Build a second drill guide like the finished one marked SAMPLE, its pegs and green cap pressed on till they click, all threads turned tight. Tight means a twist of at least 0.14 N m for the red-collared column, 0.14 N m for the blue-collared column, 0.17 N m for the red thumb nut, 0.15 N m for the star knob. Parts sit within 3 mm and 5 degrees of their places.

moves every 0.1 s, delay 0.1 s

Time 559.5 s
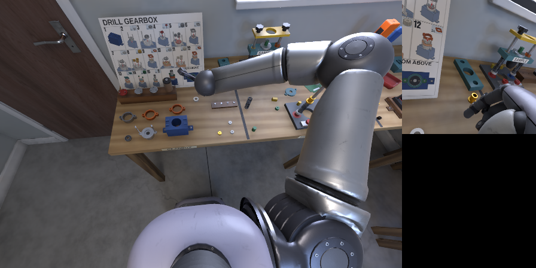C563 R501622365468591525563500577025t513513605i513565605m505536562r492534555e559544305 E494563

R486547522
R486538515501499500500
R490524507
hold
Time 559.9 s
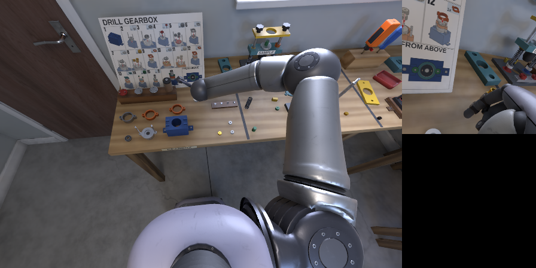C563 R497637372468591525563500578025t513513605i513565605m505536562r492534555e551554311 E494563

hold
hold
hold
R496507502
R494515504
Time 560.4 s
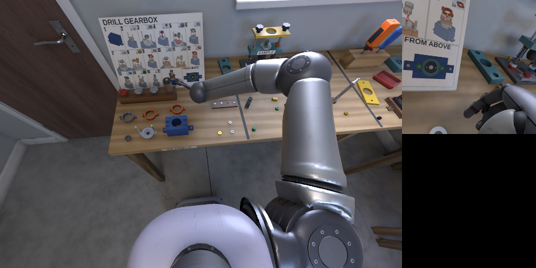C563 R496639372468591526563500578025t513513605i513565605m505536562r492534555e549556312 E494563

R492523507
R492526508
R492524507
R493520505
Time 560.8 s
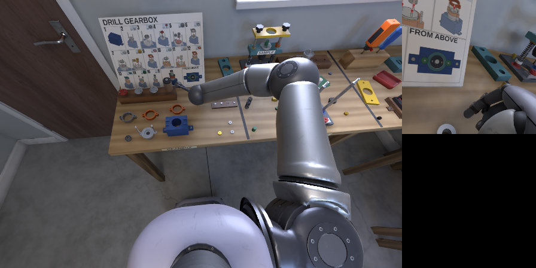C563 R494645374468591526563500578025t513513605i513565605m505536562r492534555e545561313 E494563

R495512503
hold
hold
hold
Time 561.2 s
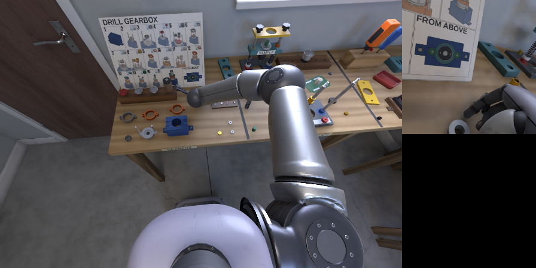C563 R493650376468591526563500578025t513513605i513565605m505536562r492534555e542565313 E494563

hold
Rt500506500i500495500
hold
hold
Rt499505500i499495500
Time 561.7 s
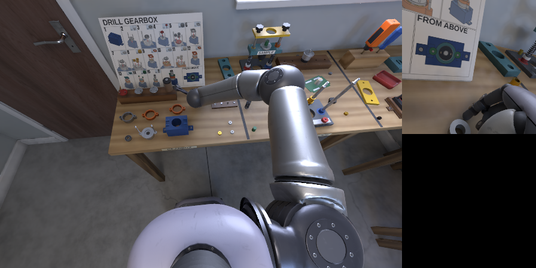C563 R492650376468591526563500578019t513517605i513561605m505536562r492534555e542565314 E494563

Rt499505500
Rt499505500i500495500
Rt499506500i500494500
Rt499506499
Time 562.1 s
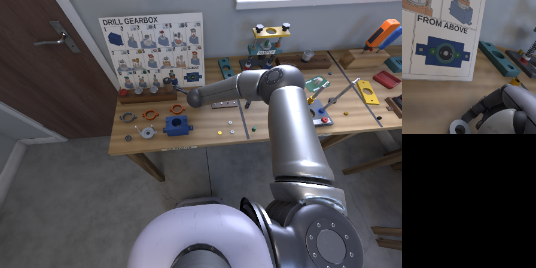C563 R492650376468591526563500578013t513521605i512557605m505536562r492534555e542565314 E494563

Rt499504499i500498499
Rt500507498i501494498m500500498r500500498
R500493499t500505498i501495498m500500497
R501481499500501499500t500506499i501494499r500500497e506491499
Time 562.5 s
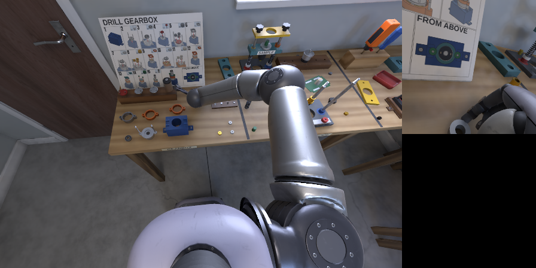C563 R492650376468591526563500578011t513522605i512556605m505536561r492534554e542565314 E494563

R507467498500503500500m500500497
R518457496500505500500r500501498
R534453494500507500500
R550454492500509500500
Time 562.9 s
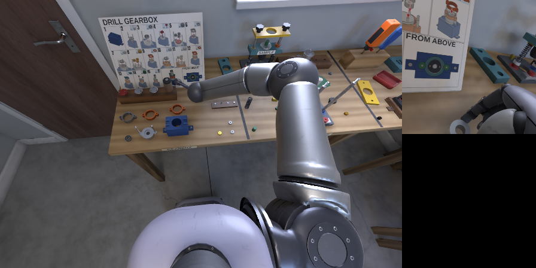C563 R496640376469591527565500576011t513522605i513556606m506537558r492534552e546560313 E494563

R561458490500511500500
R568463488500513500500
R572467488500514500500
R573470487500516500500e551484469
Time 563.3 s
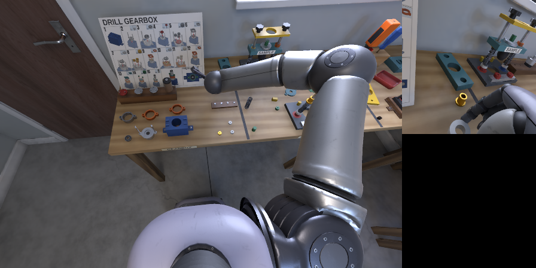C563 R515627373472591531574500567011t513522605i513556606m506536558r492535551e560550307 E494563

R573472487499517499500t501507499m500500499r500500499e548490468
R572473487499517499500i501494498
R572473488500518499500t502507498i501493498
R572473488500518500500m500501499r500500499
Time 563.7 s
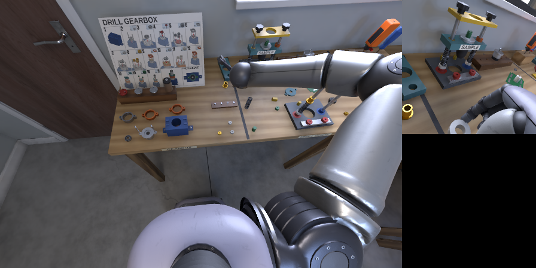C563 R539618370478591535585500553011t513522605i513556605m506537557r492535551e576546297 E494563

R572473488500518500500t501507498
R572473488500518500500t500505499i500495499
R572473488500519500500t500506499
R572473489500519500500i500494499
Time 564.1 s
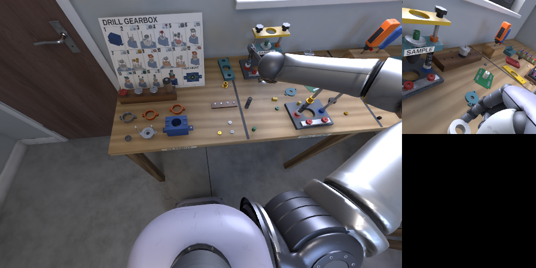C563 R562610366485591538594500535012t513522605i512556605m506537556r492535550e588545285 E494563

R572474489500518499500t501507499i501493499
R572474489500518499500e521515472
R572473488500517499500t501506499
R573473488500517500500t500505499i501494499
